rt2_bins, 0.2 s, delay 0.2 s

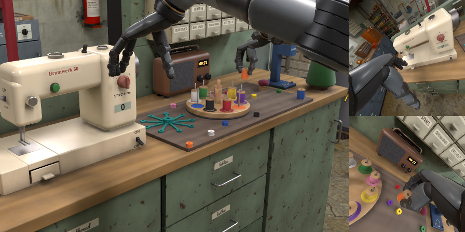R 594 -417 125, 1 -1 -100, 92 -39 1, 22, tips 16 28 123, 25 66 125, 6 66 125, -13 42 57. L 529 356 295, 0 0 -100, -98 -21 0, 96, tips 17 13 122, 29 -106 123, 6 -107 125, -18 -107 121. Camera -10 1158 538, 47 -82 -34, -86 -50 1

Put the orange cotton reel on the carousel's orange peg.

0 118 162 135 129 128 136 235 128 128 128 128 128 128 128 128 128 128 128 128 128 128 128 128 128 128 0 128 128 128 128 128 128 128 128 128 128 128 128
